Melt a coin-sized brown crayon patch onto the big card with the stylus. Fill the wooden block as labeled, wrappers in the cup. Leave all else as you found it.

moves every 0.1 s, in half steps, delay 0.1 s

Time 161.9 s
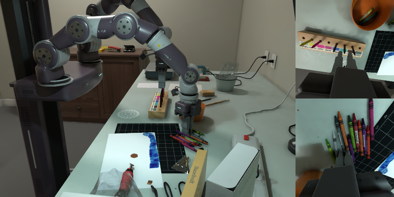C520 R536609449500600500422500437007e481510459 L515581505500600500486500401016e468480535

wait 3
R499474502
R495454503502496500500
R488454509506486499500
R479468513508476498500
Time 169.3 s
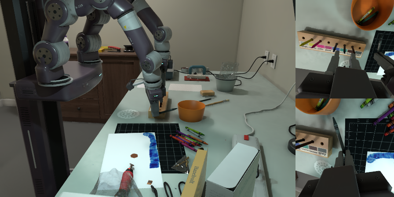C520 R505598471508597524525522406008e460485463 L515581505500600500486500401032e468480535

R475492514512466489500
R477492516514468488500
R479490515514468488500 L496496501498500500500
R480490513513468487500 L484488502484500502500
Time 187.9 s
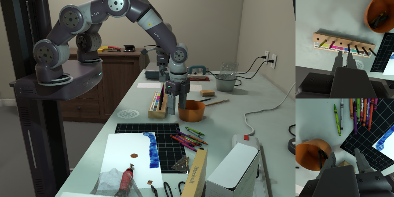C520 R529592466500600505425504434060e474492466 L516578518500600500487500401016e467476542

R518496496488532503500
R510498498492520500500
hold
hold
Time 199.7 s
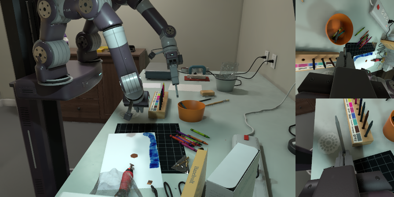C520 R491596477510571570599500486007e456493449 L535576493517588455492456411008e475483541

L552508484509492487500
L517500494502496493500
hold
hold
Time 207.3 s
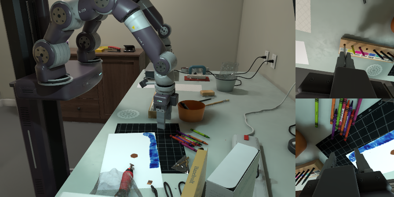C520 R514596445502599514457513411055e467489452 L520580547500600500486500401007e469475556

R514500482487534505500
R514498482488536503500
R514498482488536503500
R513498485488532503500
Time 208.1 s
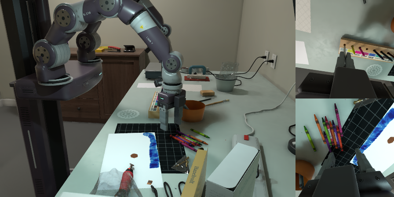C520 R520596439500600500425500434061e470492453 L520580547500600500486500401007e469475556

hold
hold
R516506482500498498489
R534512463498498499479
R540516453497500497500
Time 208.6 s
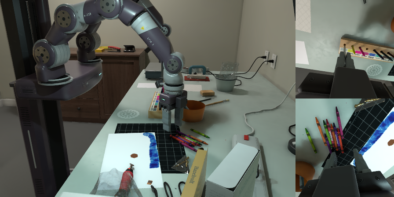C520 R523598435500600499426500433040e472495451 L520580548501600500486500401007e469475556

R541516455497500497489
R541514455497500497500
R541514455495500495490
R541514455495500495500
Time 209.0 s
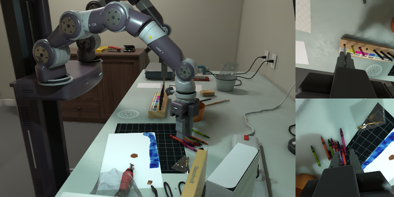C520 R531601427502600498426500433019e476502448 L521580547501600500486500401007e469474556

R539516458497500495497
R529518466497498497500
R516520482
R506522492
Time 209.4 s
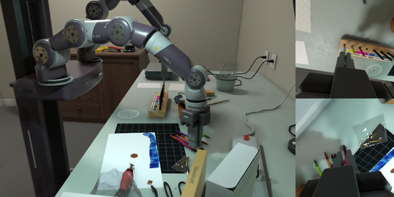C520 R538605419504600495426500433016e479513444 L521580547500600500486500401007e469474556

R500522498
R498514500
hold
hold
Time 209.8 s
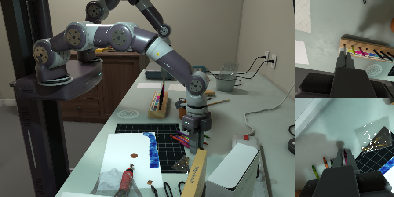C520 R539609418504600495426500432016e480517443 L520580547500600500486500401007e469474556

R498496500500500498491
hold
hold
hold
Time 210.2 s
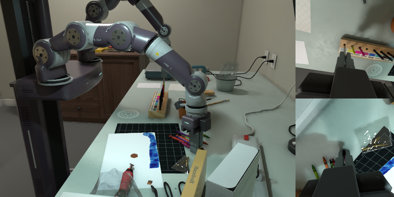C520 R539609418505600495426500432008e480517443 L520580547500600500486500401007e469474556

hold
R499498502
hold
hold
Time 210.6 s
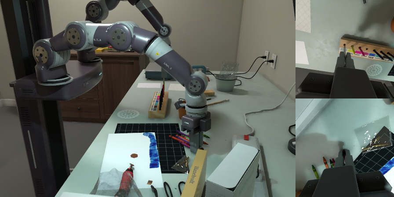C520 R539609418505600495426500432008e480517443 L520580547500600500486500401007e469474556

hold
R489490498
R481484496
R471488499
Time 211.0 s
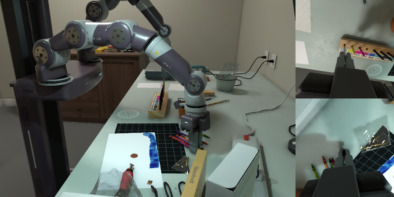C520 R538608418505600495426500432008e480516443 L521580547500600500486500401007e469474556

R467496502
R474502502
R480506503500500502510
R488504503
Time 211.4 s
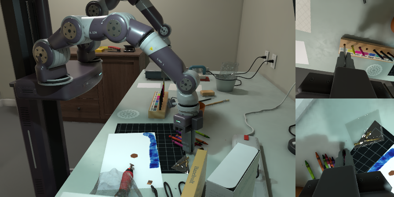C520 R532608418505600495426500432016e477510442 L520580547500600500486500401007e469475556

hold
hold
R499494502500500500504
R494476508
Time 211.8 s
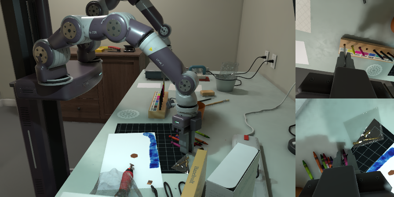C520 R531608418504600495426500432022e477510442 L520580547500600500486500401007e469475556

R483458516500500500519
R462456540503500503500
R443462561505500505519
R433466572506502507500
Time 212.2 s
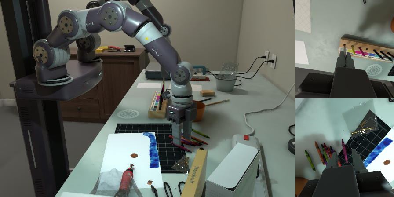C520 R524600426503600497426500432060e472498447 L520580547500600500486500401007e469475556

R436468569506502507500
R459480543505500505500
hold
hold
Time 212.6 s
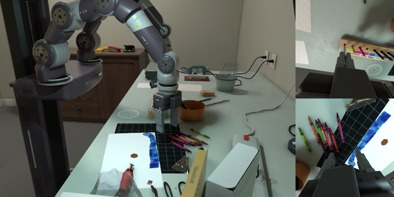C520 R516596435500600499426500433060e468490451 L520580548500600500486500401007e469475556

hold
R503516497500500500476 L500508500
R508534492500500500460 L502518501
R512540489500500500470 L502520501
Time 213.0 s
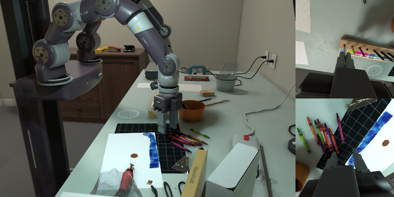C520 R516599435500600500426500433031e469492451 L521582547500600500486500401007e470475556

R510536491 L500518500
R505528495 L498512500
R500522498 L496508501
R498518500 L496508501
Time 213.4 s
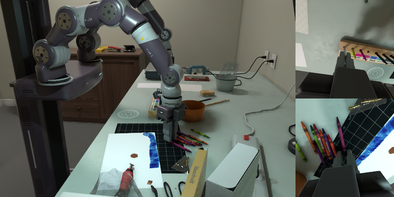C520 R519606433500600500426500433016e472498449 L521585547500600500486500401007e472477556

R499516502 L498512500
R500508502
R500502500
hold
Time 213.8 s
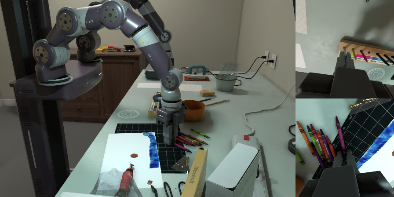C520 R518609433500600500426500433016e473501448 L521587547500600500486500401007e473478555

hold
R500498500500500500490 L500506500
L500514500
L500518500
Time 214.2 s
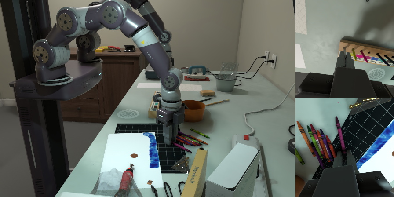C520 R518609433500600500426500433008e473501448 L521589547500600500486500401007e474479555

L498516500500500500509
L496510501
hold
hold
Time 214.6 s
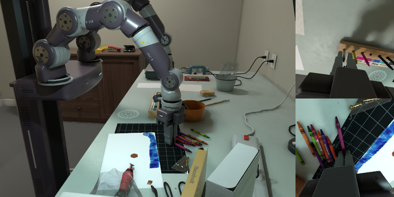C520 R519609433500600500426500433008e473501448 L521591547500600500486500401016e475480555

L499496502
L499480502
L498462500
L498454500
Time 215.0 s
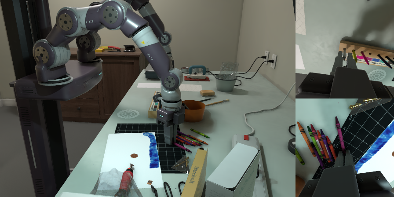C520 R519609433500600500426500433008e473501448 L521588548500600500486500401016e474480555

L498456500
L498474500
R498496500
hold
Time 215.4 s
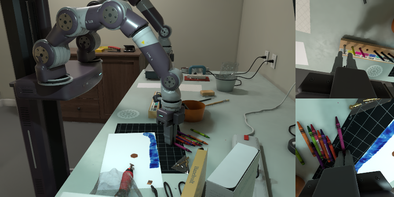C520 R518609433500600500426500433008e473501448 L521581547500600500486500401016e470475556

hold
R499476502500498500500
R497456505502496500500
R490456511504488499500
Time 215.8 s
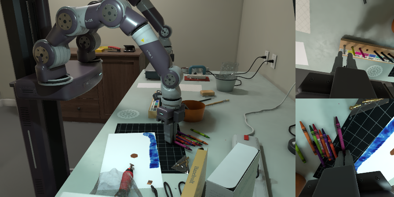C520 R519606433500600500427500432008e473499449 L521582547500600500486500401016e470475556

R484470518508478498500
R479482526510470498500
R476490528512466497500
R474492529514464497500
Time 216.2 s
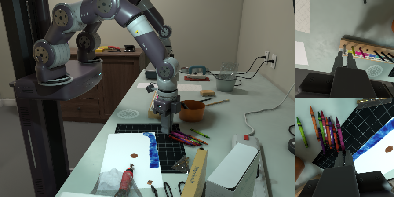C520 R515600437501600506440505420008e469493450 L521582547500600500486500401016e470476556

R474494529513464495500
R476494528513466495500
R476494528511466495500
R476492530510464491500
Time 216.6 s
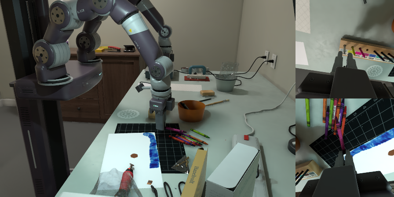C520 R510599444502599516467516407008e465489450 L521582547500600500486500401016e470476556

R476492530512464491500
R476492528512466491500
R476492528512466489500
R478492528511466487500
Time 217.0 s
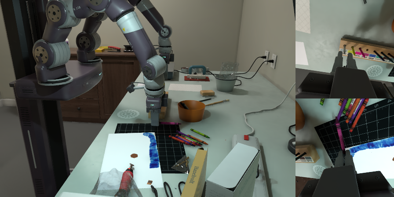C520 R505598450504597524490524404008e463488450 L521582547500600500486500401016e470476556

R480494529511466487500
R482492529511466487500
R482492529511466487500
R482492529511468487500
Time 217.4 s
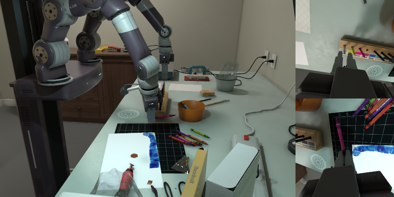C520 R501596456506594533518532407008e460486451 L521582547500600500486500401016e470476556

R482492529511468485500
R484492527510468483500
R486492526510468483500 L495496497496500501503
R486492528510468483500 L481486474484500502500
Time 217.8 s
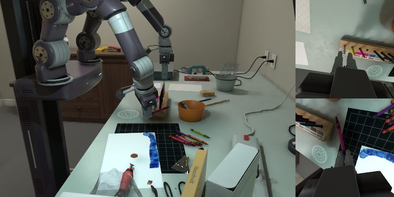C520 R498595463508590543546535418008e457486452 L521581547500600499486499401017e470475556

R488492528510468483500 L465476449472500503505
R488492526510468483500 L456472436466500504500
R488492526510468481500 L455470433462500505500
R488492528510470481500 L457468434462500505500
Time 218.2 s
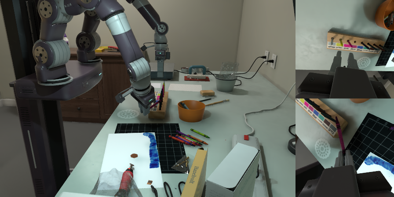C520 R495594468508586551569532435008e456486452 L513576535497597477487477404022e464471557

R490492527510470481500 L458468436463502507505
R492490527509470479500e502504500 L456468435461502507500
R492492527509472479500e504500499 L456468436460500505503
R492492527511472477500e500504500 L456466435460500505500e484492502
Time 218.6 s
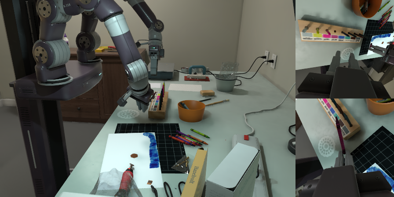C520 R494592474508581559586524454008e456486453 L504570521494587452488452413030e459469558

R492492527511472477500 L458466436462500505500e489492498
R492492527508472475500 L461474439466500504500
R492492527508474475500 L466486444470500505500
R492490527510474475500 L476508450480500503500
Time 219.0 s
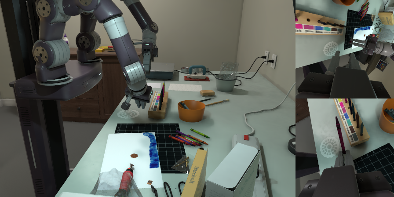C520 R492591480509575566596510475008e455488453 L496565508491574433490432427030e458468557

R492492525509476477500 L486526460490500500503
R495494514505486485500 L492522477
R497496505502496493500 L496508493498500500500
R496498501502500500500
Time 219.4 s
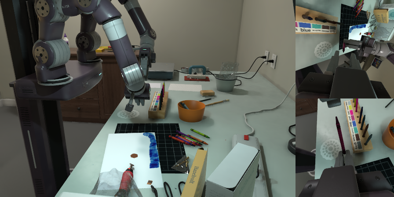C520 R492590483510571570599499486008e454489454 L494569502491571430491429430033e460471554

hold
hold
hold
L497516486500500500494
L495532470500500500489
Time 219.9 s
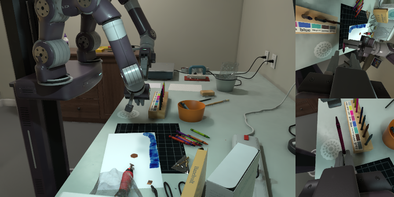C520 R491590483510571570599500486008e454489454 L494570502491571430491429430033e461472553

L494538465
L494536468
L495522481
hold
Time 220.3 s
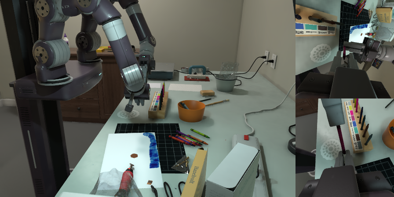C520 R491590483510571570599500486008e454489454 L493578495490571430491429430022e465477548

hold
L498498500500500500485
hold
hold
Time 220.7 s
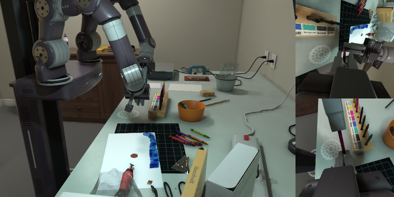C520 R491590483510571570599500486008e454489454 L493578495490571430491429430008e465477548

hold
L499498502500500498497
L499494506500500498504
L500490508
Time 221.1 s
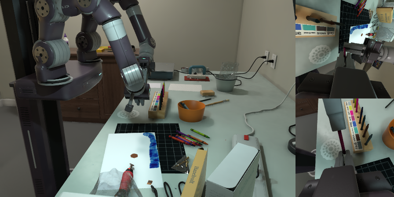C520 R491590483510570570599500486008e454489454 L493578495491571430490429430008e465477549

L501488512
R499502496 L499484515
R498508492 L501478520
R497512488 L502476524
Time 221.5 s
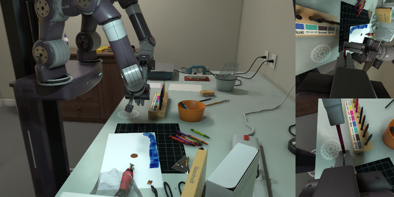C520 R491590483510570570599500486007e454489453 L493576497491571430490429430008e464476550

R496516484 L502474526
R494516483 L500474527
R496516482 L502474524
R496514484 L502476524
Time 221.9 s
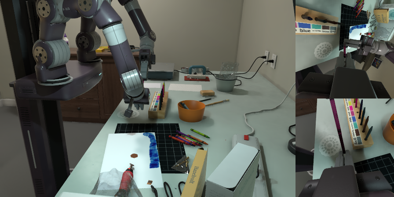C520 R491594479510570570599500486007e456492450 L494569503491571430490429430008e460471554

L501480520
R498502499 L507488511
L537502493507496496500
L571514477516490490500
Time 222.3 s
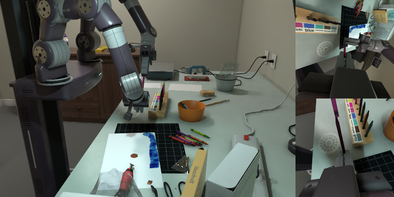C520 R490596478510571570599500486007e456493449 L498567505492572431490431428008e460471555

R500498500 L587520469519488485500
L590518470521488483500
L590516470521486483500
L590516470519486483500
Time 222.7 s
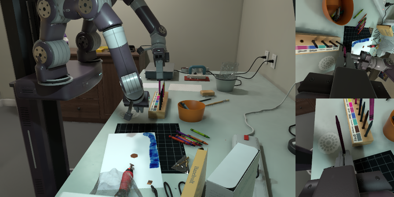C520 R491596477510571570599500486007e456493449 L517572499505582443490444418008e467475548

L590516470519488483500
L592518472521488483500
L592518472521486483500
L584514474517488484500
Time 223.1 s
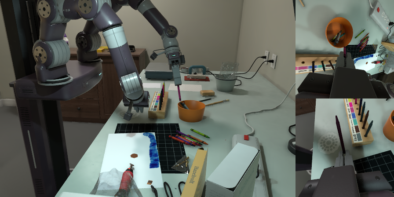C520 R491596477510571570599500486007e456493449 L534576493517588455492456411008e473480542

L552508484509492487500
L518500496
L500496500501498498500
hold
